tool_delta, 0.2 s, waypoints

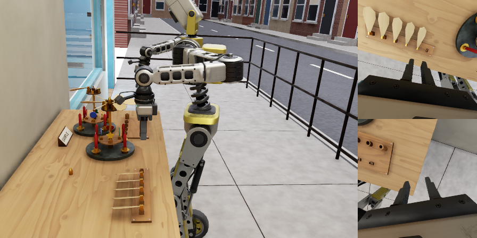R -212 458 1886, -17 98 -12, -59 0 81, 40. L -103 426 1047, -1 100 1, -19 -1 98, 20. Base. Camera 610, 2 33 95, 100 -5 0

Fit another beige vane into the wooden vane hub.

R500500501 L498497562501500505500 B500500500
